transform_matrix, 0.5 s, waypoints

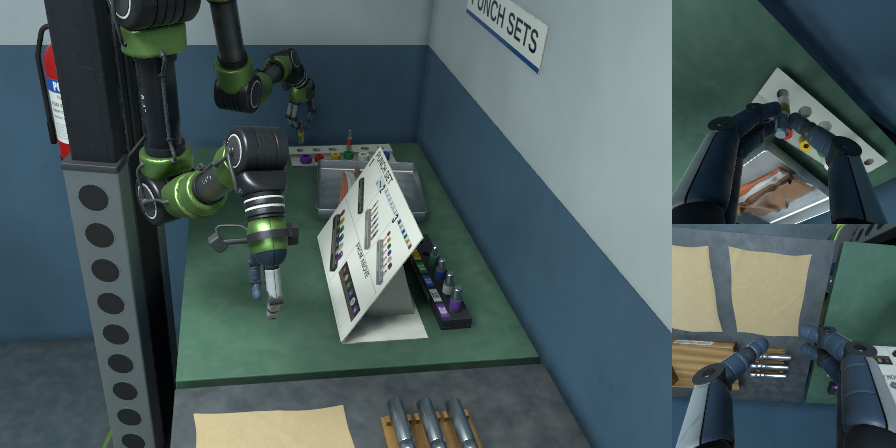R 307 -477 1138, 0 0 -100, -37 93 0, 34, tips 0 -26 146, 12 25 147, -12 25 147. L 215 698 925, 0 0 -100, 67 74 0, 7, tips 0 13 145, 12 -11 146, -12 -11 147. Base. Camera 453 -1310 1798, -5 85 -52, 100 8 4
right matrix: -0.928 -0.372 -0.002 0.307 -0.372 0.928 -0.003 -0.477 0.004 -0.002 -1.000 1.138; gripper: 0.034; thumb: 0.000 -0.026 0.146; index: 0.012 0.025 0.147; middle: -0.012 0.025 0.147
left matrix: -0.742 0.671 0.002 0.215 0.671 0.742 0.004 0.698 0.002 0.004 -1.000 0.925; gripper: 0.007; thumb: 0.000 0.013 0.145; index: 0.012 -0.011 0.146; middle: -0.012 -0.011 0.147
base: 0.000 0.000 0.000

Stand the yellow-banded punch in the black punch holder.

right matrix: -0.928 -0.372 -0.003 0.307 -0.372 0.928 -0.003 -0.477 0.004 -0.002 -1.000 1.138; middle: -0.012 0.026 0.147
left matrix: -0.655 0.755 0.000 0.236 0.755 0.655 0.004 0.671 0.003 0.002 -1.000 0.952; gripper: 0.000; thumb: 0.000 -0.001 0.140; index: 0.012 -0.001 0.142; middle: -0.012 0.001 0.142
